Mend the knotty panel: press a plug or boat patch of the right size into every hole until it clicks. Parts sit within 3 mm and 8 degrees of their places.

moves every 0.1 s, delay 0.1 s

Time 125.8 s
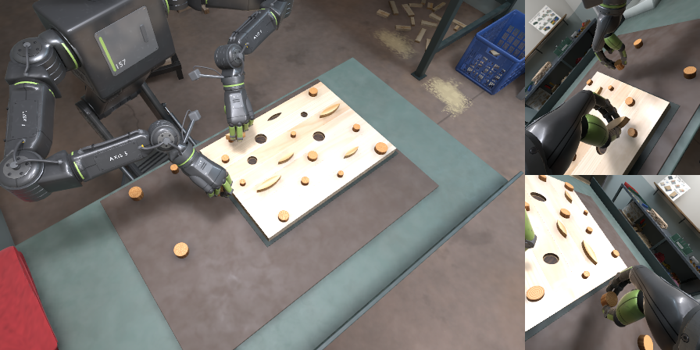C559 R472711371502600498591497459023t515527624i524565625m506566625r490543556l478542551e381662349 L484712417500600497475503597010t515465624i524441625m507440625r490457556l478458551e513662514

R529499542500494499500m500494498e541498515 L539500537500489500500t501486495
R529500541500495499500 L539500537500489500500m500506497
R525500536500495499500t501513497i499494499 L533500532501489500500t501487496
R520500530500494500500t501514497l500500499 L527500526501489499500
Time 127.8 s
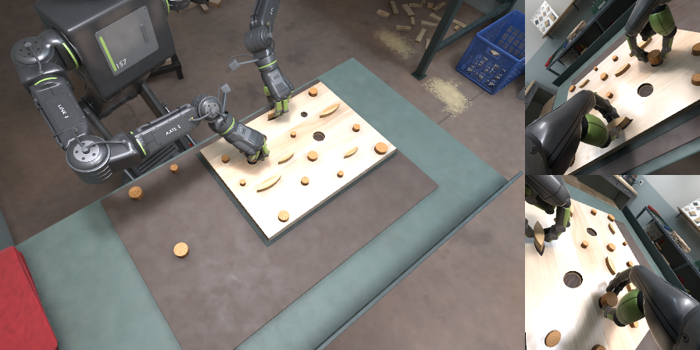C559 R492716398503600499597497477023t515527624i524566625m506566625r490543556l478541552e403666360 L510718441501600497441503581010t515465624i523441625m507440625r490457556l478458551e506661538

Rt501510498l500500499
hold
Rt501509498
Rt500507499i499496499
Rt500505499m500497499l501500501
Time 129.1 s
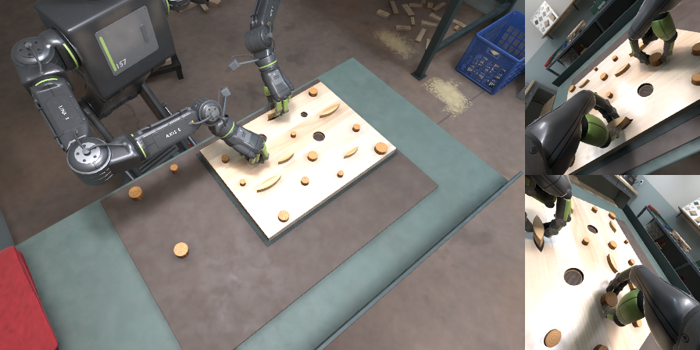C559 R492720398503600499597497477024t516527624i524566626m506567625r490541560l478540554e403668360 L511718441501600497441503581010t515465624i523441625m507440625r490457556l478458551e506661538

Rt500496500i500503499m500503499 L497501499500498501500
R499496500t500494500i500505500m500505500 L496503498500496501500
R500486500500500498500t500493500i500505500m500505500r500500502l500500502 L498504498500497500500
R503479499500500495500t500496500r500500503 L500504499
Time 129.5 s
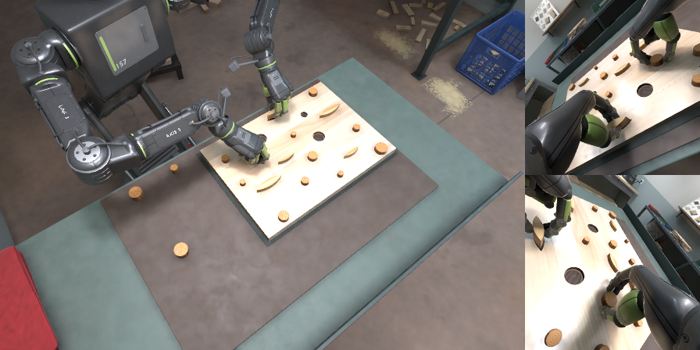C559 R492719398503600499597497477033t516523624i524570625m506571625r490541560l478540554e403666359 L510719441500600497438502579010t515465624i523441625m507440625r490457556l478458551e507662537

R510486496499500495500m500501500r500500504 L500504500
R516498495499500496500l500500502 L498503501t502490497i499505498m499504499
R512507497t500501500r500500502 L499502500t500497499i500501499m500501499e501496499
R503512499r500500502 L499501500t500501500i500499500m500499500e501496499
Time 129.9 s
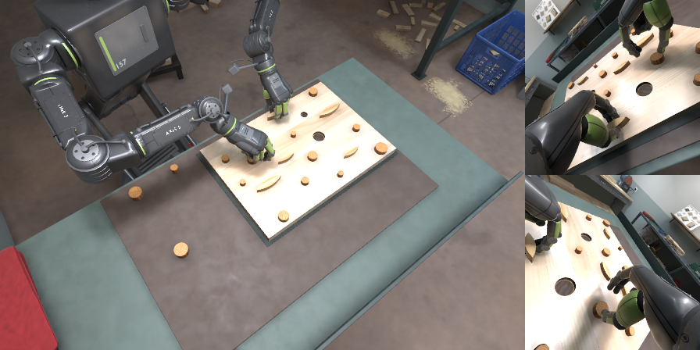C559 R498715396509600498597490477038t515520624i524572625m506573625r490541564l478540556e405666360 L510721441500600497438502579010t515465624i523440625m506440625r490457556l478458551e507662537

R498513500l501500502 Lt500504500i500497500m500497500e500501499
R498517500500500500500r500499501 L499496500t500505500i500495500m500495500
R498517498r500499501 L500487499499500499500
R498514497t501501501l500499501 L503482497497500497500m500498500r500501502l500501501
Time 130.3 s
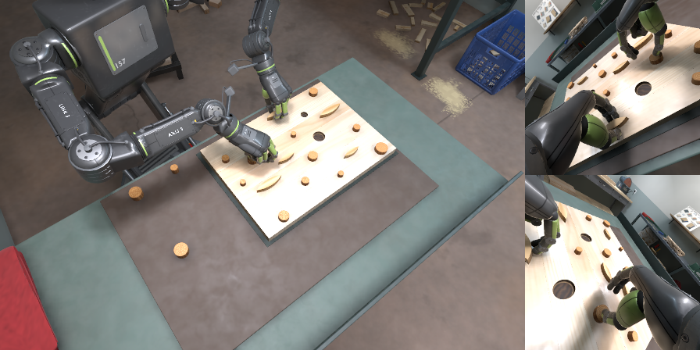C559 R498716396510600499597490477037t514520624i524572625m506573625r490540566l479540558e405667361 L509720441501600497438503579019t515470624i523436625m506436625r490457556l478458551e507662537

R498504497 L507488492497500497500t500501500r500502504l501502503
R498494496t501500501 L510498489497500497500t500501500r500503505l501502506
R493491489499502499500t501499501 L506507492r500501506l500500504
R484490480500503499500t500494500i500506500m500505500e482493487 L500511498l500500502
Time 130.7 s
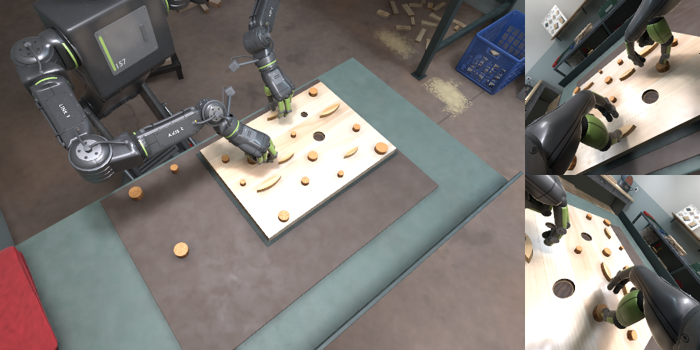C559 R498715395509600498597491477036t515521625i524572625m506573625r490540566l478539559e403666359 L513717437505600492438509578022t515471624i523435625m506434625r490460561l479460555e507662536

R473493470500504499500e472493482 L497512500r500499503l500500502
R468497462500505500500e466496481 L498516501t501501501r500500502
R468499458500505501500e463496482 L499516501
R470500458501505502500 L499513502t503503502r500501501l501500501
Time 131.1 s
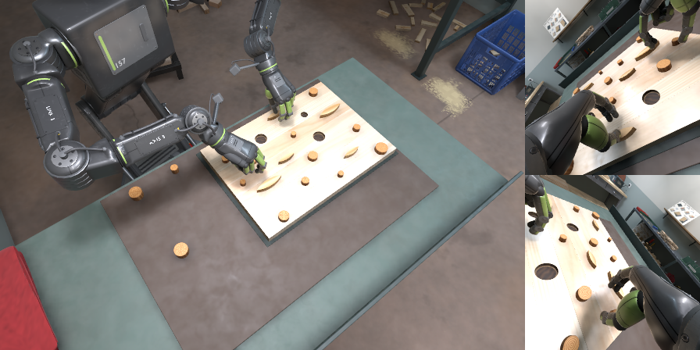C559 R484713379509600497595491470047t515516624i524578625m506578625r490540566l478539559e389663352 L513718437506599492439510578020t513469623i523435625m506434625r490459565l478460558e507663536

R470500457501505502500 L500503501t504505502
R473500462500504501500 L500493500l500501501
R484499478 L499492500t503507502
R493498494500501500500 Lt501502501
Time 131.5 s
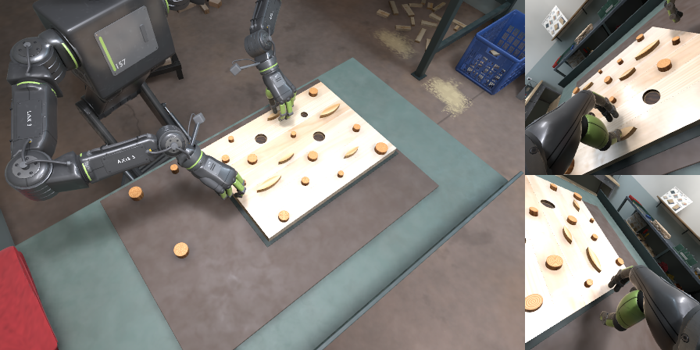C559 R473713364507600497593492464047t515516624i524578625m506578625r490540566l478539559e374663347 L513716437505600493438509578024t516474625i523435625m506434625r490460566l478461559e507662536

Lt499499500
hold
hold
hold
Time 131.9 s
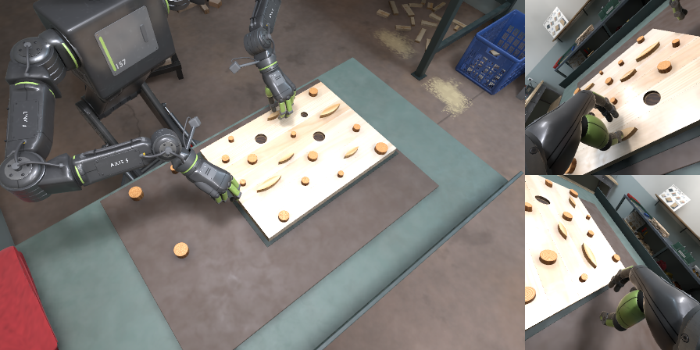C559 R473713364507600497593492464047t515516624i524578625m506578625r490540566l478539559e374663347 L513716438505600492438509578024t515473625i523435625m506434625r490460566l478461559e507662537

L499499499r500500501
R500499500 L498499498
hold
R499499501
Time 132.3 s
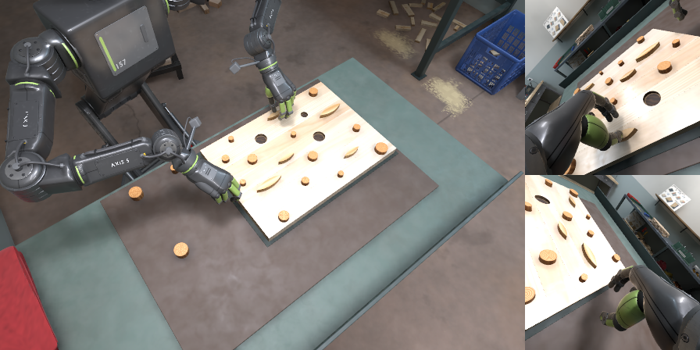C559 R473713364507600497593493464047t515516624i524578625m506578625r490540566l478539559e374663347 L513716437505600492438509578023t515473625i523435625m506434625r490460566l478461559e507662536

hold
hold
R490499489500501500500 L493497497500501500500
R477500471500503501500e476495496 L483495491500503500500i500499500m500499500
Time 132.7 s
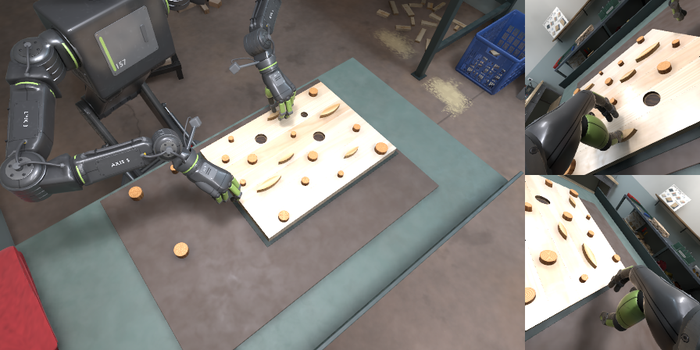C559 R472713362507600497593493463047t515516624i524578625m506578625r490540566l478539559e373663347 L512716437505600492439509579023t515473625i523435625m506434625r490460566l478461559e507662536

R468500460501505501500e465492495 L471494482500506500500t500512499i500487500m500487500
R467499458501505500500 L460496474501507500500e511505466
R467500459500505501500 L455498471501507500500i500491500e512504458
R467500459500505501500 L454498471501508500500t500503500e510506455
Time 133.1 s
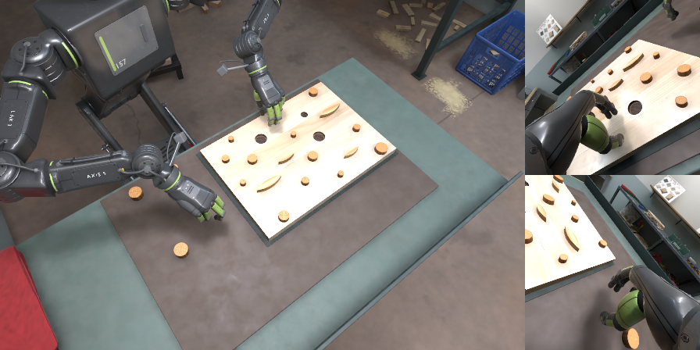C559 R457713344505600498590494456047t515516624i524578625m506578625r490540566l478539559e357660346 L496714426504600493447509584047t515484624i523422625m506422625r490460566l478461559e511664522

R471501464501505501500 L455499473501508501500e506509454
R476500470500505501500 L454498472500508501500e502510450
R483502478500505501500 L455498472500508500500e499507448
R489507486500505501500 L455499473500507500500e496506448
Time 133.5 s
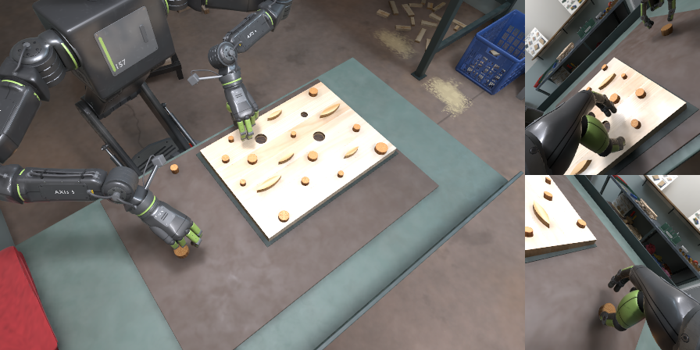C559 R447714332504600498587495450047t515516624i524578625m506578625r490540566l478539559e347659347 L478714415503600493456507590048t515485624i524422625m506422625r490460566l478461559e512667500

R493510493500504501500 L455499473500507501500e491505447
R497510498500503501500 L455499473501508501500
R499507500 L455499473501508500500
R500503501 L455499472500508500500
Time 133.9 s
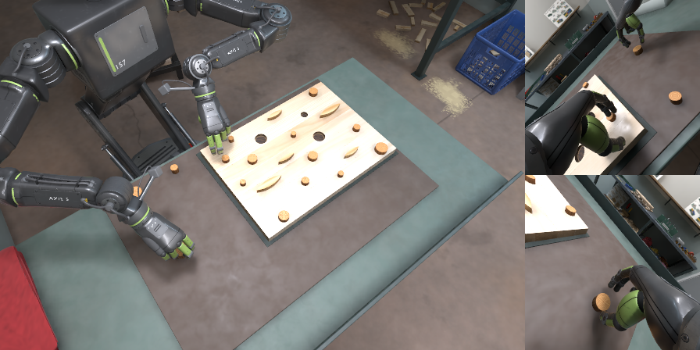C559 R445719328503600499584497446047t515516624i524578625m506578625r490540566l478539559e347660347 L458714403501600494467506594048t515485624i524422625m506422625r490460566l478461559e507670477

L455499472500508500500e478501454
L455499473500508500500
L455499473500507501500
L455500473500507501500
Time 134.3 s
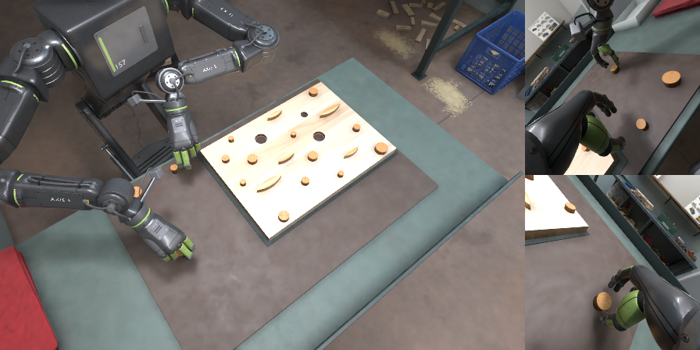C559 R445719328503600498584497446047t515516624i524578625m506578625r490540566l478539559e347661347 L437714390501600495479505598048t515485624i524422625m506422625r490460566l478461559e495671457

L455500473500508500500e467500464
R500498502 L456500473500508500500e466497467
L460500476500508500500e469498473
L467500481500508501500
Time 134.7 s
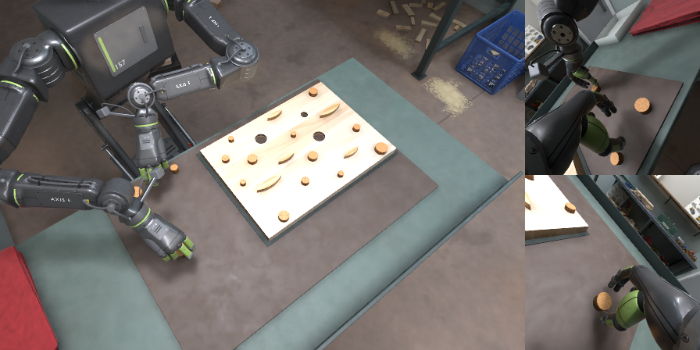C559 R445719328503600498584497446047t515516624i524578625m506578625r490540566l478539559e347660347 L417715378500600496490504599048t515485624i524422625m506422625r490460566l478461559e480670443

L476502486500507501500
L484506491500507500500
L492510496500507500500
L497511499500505500500
